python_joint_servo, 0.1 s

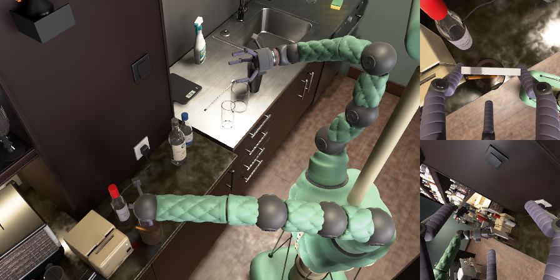R joints 64 -35 15 125 91 67 81, 366 -439 493, 99 8 -7, 4 -90 -44, 102. L joints -13 67 -3 39 8 69 142, 746 -55 220, 11 -48 -87, -75 -62 25, 77. Torso joints 296. Camera 629 618 1367, -11 -63 -77, -99 17 0
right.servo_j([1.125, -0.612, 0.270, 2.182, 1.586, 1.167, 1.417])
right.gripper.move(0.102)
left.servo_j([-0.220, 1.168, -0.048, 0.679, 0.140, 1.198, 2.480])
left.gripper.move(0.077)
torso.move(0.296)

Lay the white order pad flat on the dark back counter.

right.servo_j([1.124, -0.611, 0.270, 2.181, 1.586, 1.166, 1.417])
left.servo_j([-0.233, 1.184, -0.082, 0.625, 0.136, 1.270, 2.504])
left.gripper.move(0.068)
